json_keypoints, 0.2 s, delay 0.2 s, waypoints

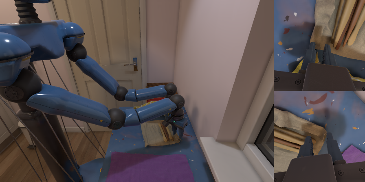R 667 4 874, 11 -1 -99, 73 -68 8, 31. L 636 165 856, 0 0 -100, -98 -18 0, 18. Base. Camera 494 -612 1504, -7 87 -48, 100 6 -5
{"right": {"points": [653.9, 4.2, 993.0, 647.9, 21.0, 871.6, 685.5, -13.8, 875.8]}, "left": {"points": [636.2, 165.6, 976.1, 617.3, 161.7, 856.1, 655.2, 168.4, 856.1]}, "base": [0.0, 0.0, 0.000]}

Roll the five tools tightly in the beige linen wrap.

{"right": {"points": [653.3, 7.7, 990.4, 651.5, 25.5, 869.1, 677.1, -17.8, 872.9]}, "left": {"points": [627.2, 164.0, 975.7, 613.5, 161.8, 855.7, 640.6, 166.6, 855.6]}, "base": [-0.2, 0.2, 0.000]}
